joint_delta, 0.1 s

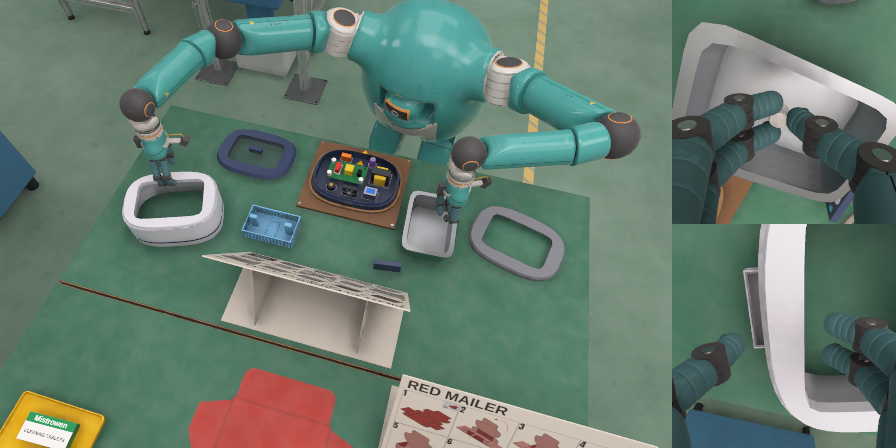R joints 119 75 -86 49 -78 95 151, 619 -479 115, -1 0 -100, 87 49 -1, 51, tips 0 -35 146, 12 34 147, -12 34 147. L joints 132 84 -91 124 -73 83 98, 427 217 98, -1 0 -100, 84 54 0, 2, tips 0 10 145, 12 -9 146, -12 -9 147. Torso joints 354. Base. Camera 1123 233 1100, -47 -22 -86, -42 91 0

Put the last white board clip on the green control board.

R500500500500500500500499t500500500i500500500m500500500 L515413523524512488631498t500497499i500503499m500503499 B500500500
